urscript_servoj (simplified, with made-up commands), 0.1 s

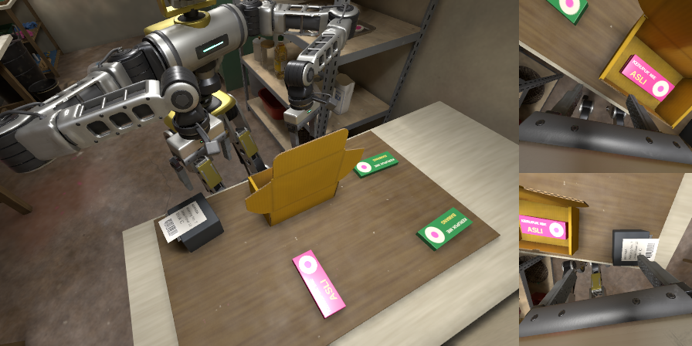R joints 100 66 -86 125 -79 98 -120, 346 -251 239, 0 0 -100, 0 -100 0, 110. L joints 89 28 -95 112 -102 84 -95, 406 62 143, 17 0 -99, 0 -100 0, 78. Torso joints 385. Base. Camera 710 -424 662, -47 44 -77, 73 68 -7
right: servoj([1.7441, 1.1588, -1.5055, 2.1842, -1.3827, 1.7141, -2.1000])
right: rq_move(0)
left: servoj([1.5590, 0.4926, -1.6607, 1.9604, -1.7887, 1.4685, -1.6550])
left: rq_move(73)
set_torso([0.385])
set_base([0.000, 0.000, 0.0000])

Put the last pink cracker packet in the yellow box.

right: servoj([1.7442, 1.1605, -1.5051, 2.1860, -1.3833, 1.7132, -2.0999])
left: servoj([1.5594, 0.4913, -1.6609, 1.9599, -1.7884, 1.4697, -1.6543])
set_base([0.000, 0.000, 0.0772])
